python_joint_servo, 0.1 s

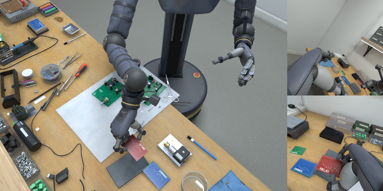R joints 47 16 -28 77 7 -77 75, 730 -204 83, 31 31 -90, 71 -70 0, 28, tips 16 17 107, 16 76 108, 6 45 65, -10 41 58, -22 41 52. L joints -7 16 -10 139 8 -40 82, 485 114 202, 59 -79 -19, -81 -55 -21, 96, tips 15 12 123, 21 -106 124, 4 -106 125, -13 -107 122, -28 -104 102. Torso joints 608. Camera 1020 -161 795, -57 -2 -82, -4 100 1
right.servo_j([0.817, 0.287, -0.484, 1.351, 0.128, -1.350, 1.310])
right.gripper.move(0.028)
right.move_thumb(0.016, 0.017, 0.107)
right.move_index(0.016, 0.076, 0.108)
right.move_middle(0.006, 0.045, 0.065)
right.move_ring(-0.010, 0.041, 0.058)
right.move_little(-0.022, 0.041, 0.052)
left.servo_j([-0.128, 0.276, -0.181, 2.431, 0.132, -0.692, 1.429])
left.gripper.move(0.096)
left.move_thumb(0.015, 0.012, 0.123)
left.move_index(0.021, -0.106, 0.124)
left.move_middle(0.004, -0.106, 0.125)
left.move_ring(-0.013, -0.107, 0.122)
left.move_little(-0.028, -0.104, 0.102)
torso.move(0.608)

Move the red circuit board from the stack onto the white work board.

right.servo_j([0.712, 0.396, -0.419, 1.504, 0.193, -1.372, 1.274])
right.gripper.move(0.013)
right.move_thumb(0.016, 0.021, 0.106)
right.move_index(0.017, 0.072, 0.106)
right.move_middle(0.006, 0.044, 0.065)
right.move_ring(-0.011, 0.042, 0.058)
left.servo_j([-0.128, 0.275, -0.181, 2.431, 0.131, -0.692, 1.429])
